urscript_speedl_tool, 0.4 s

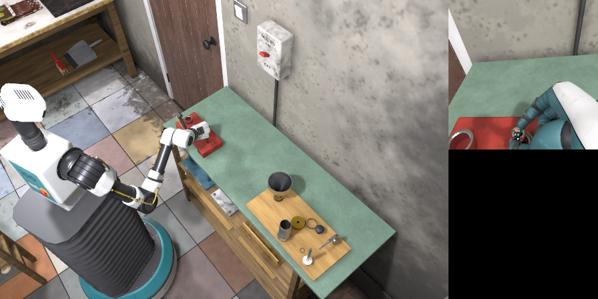R -223 1403 1160, -26 74 62, 92 0 39, 6, tips 15 32 124, 16 63 125, 6 43 68, -10 41 61, -21 40 55. Base. Camera 1496, -6 81 59, 100 7 0

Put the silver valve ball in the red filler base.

speedl(in_tool([-0.022, 0.000, 0.017, 0.00, 0.00, 0.00]), a=5)
rq_move(255)
set_thumb([0.000, 0.000, 0.000])
set_index([0.000, 0.000, 0.000])
set_middle([0.000, 0.000, 0.000])
set_ring([0.000, 0.000, 0.000])
set_little([0.000, 0.000, 0.000])
set_base([0.000, 0.000, 0.000])
